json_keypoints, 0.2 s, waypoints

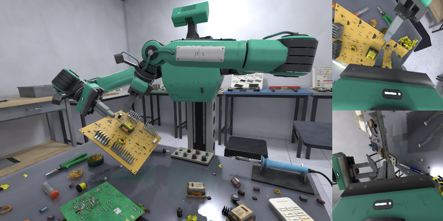R 593 -142 201, -14 79 -60, 9 -59 -80, 2. L 563 -91 229, 8 -58 -81, -85 -47 25, 22. Base. Camera 1018 289 333, -88 -43 -21, -43 90 -5
{"right": {"points": [609.0, -236.8, 273.4, 591.6, -135.5, 210.3, 593.7, -148.8, 192.4]}, "left": {"points": [553.6, -21.6, 326.2, 545.3, -101.1, 234.3, 580.8, -81.6, 223.8]}, "base": [0.0, 0.0, 0.000]}

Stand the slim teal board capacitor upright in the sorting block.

{"right": {"points": [608.9, -237.5, 273.7, 591.7, -136.4, 210.5, 593.6, -148.2, 194.4]}, "left": {"points": [554.6, -30.0, 317.4, 548.1, -112.8, 228.4, 582.9, -92.6, 216.8]}, "base": [-0.1, 0.0, 0.000]}
